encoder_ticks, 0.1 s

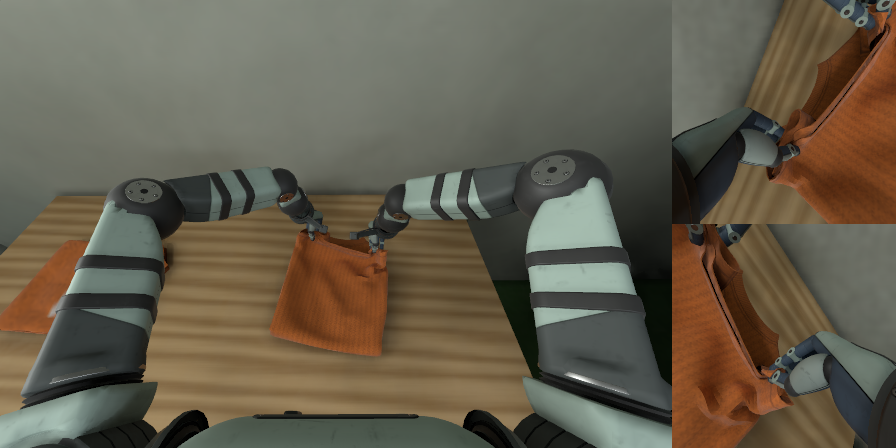R joints 110 16 44 96 43 5 -14, 522 -111 74, -27 -1 -96, 96 3 -27, 0, tips 12 30 104, 18 40 105, 3 41 106, -11 39 102. L joints 98 16 63 78 50 1 -50, 560 68 77, -24 10 -96, -88 39 27, 0, tips 14 -34 105, 18 -47 106, 4 -46 105, -11 -41 102. Torso joints 761. Base. Head 0 52. Camera 131 0 687, 61 0 -79, 0 -100 0
3304,2228,2547,3136,2538,2108,1892,0,12,30,104,18,40,105,3,41,106,-11,39,102,3163,2231,2760,2934,2614,2062,1485,0,14,-34,105,18,-47,106,4,-46,105,-11,-41,102,761,0,0,2048,2047,2639

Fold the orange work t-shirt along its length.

3275,2220,2536,3110,2518,2119,1882,0,18,68,81,14,16,90,5,27,98,-11,39,102,3138,2215,2747,2900,2593,2063,1477,0,15,-54,96,17,-34,101,4,-41,102,-10,-41,102,761,0,0,2048,2049,2639
